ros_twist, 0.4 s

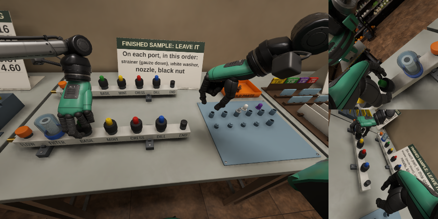R 368 -259 171, 0 0 -100, 82 57 0, 13, tips 15 27 124, 15 66 126, 7 43 74, -10 40 66, -22 39 59. L 463 116 87, 0 1 -100, 96 -28 0, 44, tips 15 -17 124, 24 -76 125, 6 -77 125, -10 -41 66, -21 -40 59. Base. Head -19 36. Camera 149 -29 408, 67 -26 -69, -32 -95 5

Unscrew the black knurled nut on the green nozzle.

right_twist: {linear: {x: 0.000, y: 0.000, z: 0.000}, angular: {x: 0.00, y: 0.00, z: 0.00}}
right_gripper: {position: 0.013}
right_thumb: {thumb_x: 0.000, thumb_y: 0.000, thumb_z: 0.000}
right_index: {index_x: 0.000, index_y: 0.000, index_z: 0.000}
right_middle: {middle_x: 0.000, middle_y: 0.000, middle_z: 0.000}
right_ring: {ring_x: 0.000, ring_y: 0.000, ring_z: 0.000}
right_little: {little_x: 0.000, little_y: 0.000, little_z: 0.000}
left_twist: {linear: {x: 0.001, y: -0.001, z: 0.000}, angular: {x: -0.02, y: -0.01, z: 0.19}}
left_gripper: {position: 0.017}
left_thumb: {thumb_x: 0.003, thumb_y: -0.030, thumb_z: -0.005}
left_index: {index_x: -0.003, index_y: 0.015, index_z: -0.002}
left_middle: {middle_x: 0.000, middle_y: 0.016, middle_z: -0.004}
left_ring: {ring_x: 0.000, ring_y: 0.000, ring_z: -0.003}
left_little: {little_x: 0.000, little_y: 0.000, little_z: 0.000}
cmd_vel: {linear: {x: 0.000, y: 0.000}, angular: {z: 0.000}}
head: {pan: 0.00, tilt: 0.00}
